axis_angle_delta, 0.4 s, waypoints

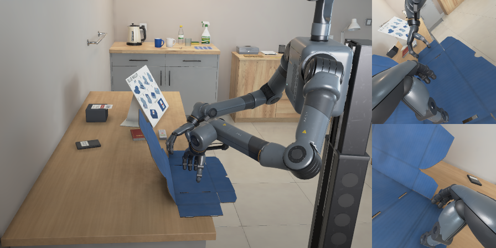R 554 -151 822, -4 33 -94, 94 33 8, 72, tips 17 2 123, 28 90 125, 6 91 124, -17 92 120. L 466 118 854, 5 1 -100, -30 95 -1, 78, tips 17 1 124, 28 -93 125, 6 -94 125, -17 -94 121. Base. Camera 384 1426 1519, 9 -94 -34, -99 -10 3

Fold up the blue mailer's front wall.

right position: -0.3 -0.1 -1.7; rotation: 0.18 0.98 -0.09 2.3; gripper: 7.1; thumb: 0.0 0.2 0.0; index: 0.0 -0.1 0.0; middle: 0.0 0.0 0.0; ring: 0.0 0.0 0.1
left position: 0.3 -0.4 -4.7; rotation: -0.33 -0.87 0.36 0.1; gripper: 7.8; thumb: 0.0 0.0 0.0; index: 0.0 0.0 0.0; middle: 0.0 0.0 0.0; ring: 0.0 0.0 0.0
base: 0.0 0.0 0.0
